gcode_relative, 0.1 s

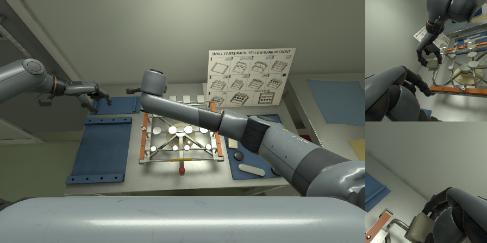R 580 110 178, -1 -1 -100, 100 3 -2, 50, tips 16 13 123, 27 80 125, 6 80 124, -13 41 58. L 494 323 230, -12 -23 -97, -64 76 -11, 24, tips 17 -18 124, 26 -74 125, 6 -44 75, -13 -40 66. Base. Head 0 60. Camera 118 2 753, 50 0 -87, 0 -100 0

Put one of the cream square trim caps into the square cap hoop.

T1 G91 G1 X0.5 Y0.9 Z-0.5 A-0.1 B-0.1 C0.1 S35.2
